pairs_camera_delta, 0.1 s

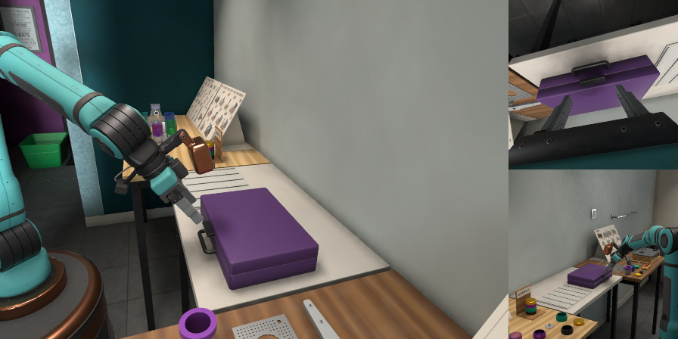R -137 86 690, 51 71 49, -34 -35 87, 80. Camera 452, 4 -93 -37

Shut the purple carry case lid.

position x=-11 y=-46 z=-23 rotation rx=+0.0 ry=-0.1 rz=+0.1
